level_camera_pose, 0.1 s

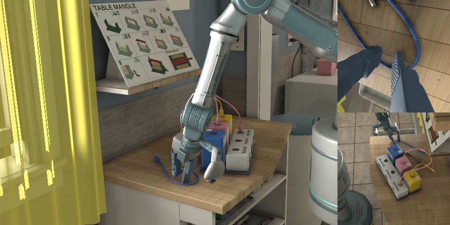R 30 580 1371, -17 93 33, 73 35 -59, 22. Base. Camera 596, -1 25 97, 100 4 0
R508645593483593533573535441022 B500500500

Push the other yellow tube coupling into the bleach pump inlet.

R515646583482593532574534442022
